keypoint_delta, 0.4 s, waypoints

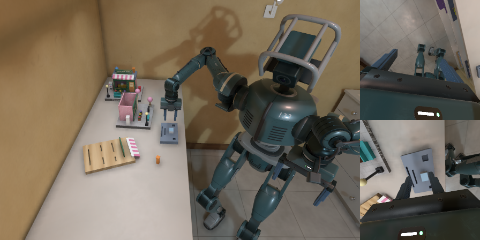R 1 748 1000, 0 100 -1, 100 0 3, 44. L 371 514 391, 0 100 0, -73 0 68, 110. Base. Camera 1624, 5 60 80, 100 -7 0

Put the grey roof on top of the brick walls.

R513538472501501499501501500 L500500500
